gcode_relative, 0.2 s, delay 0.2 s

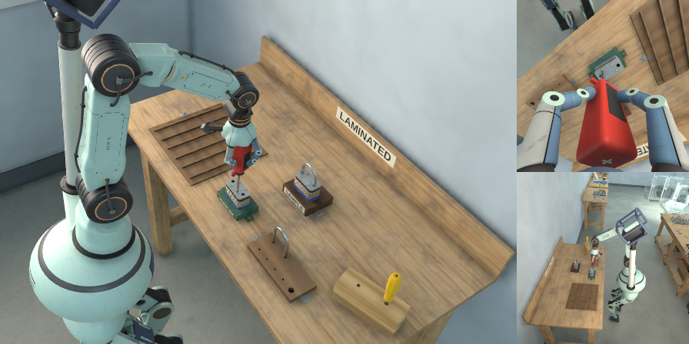R 348 65 223, 2 6 -100, 76 65 5, 37, tips 0 -20 145, 17 21 144, -32 6 146. Base. Camera -16 -995 1317, 26 65 -71, 94 -33 5

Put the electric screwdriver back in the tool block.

G91 G1 X0.2 Y-0.1 Z0.5 A0.2 B0.4 C1.8 S22.4
M100 (index) 2.7 -0.3 2.7
M100 (middle) 1.3 2.2 -1.0
